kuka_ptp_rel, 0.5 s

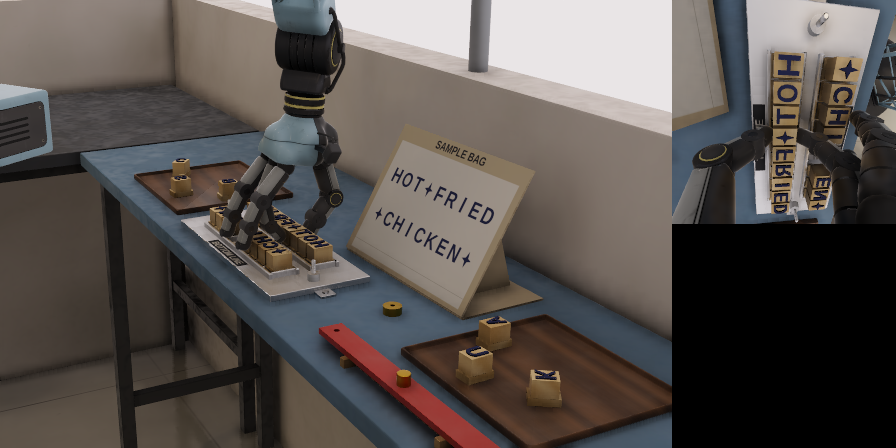R joints 64 49 38 121 -53 35 -134, 493 -275 41, -8 6 -99, -84 53 10, 24, tips 0 -25 175, 30 94 176, 0 23 178, -30 95 176. Torso joints 556. Camera -700 -1039 535, 82 47 -33, 50 -87 0

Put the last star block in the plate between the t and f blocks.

GRIP(28.9)
SET_thumb({thumb_x 0.0, thumb_y -9.2, thumb_z 2.1})
SET_middle({middle_x 0.0, middle_y 12.9, middle_z 3.5})
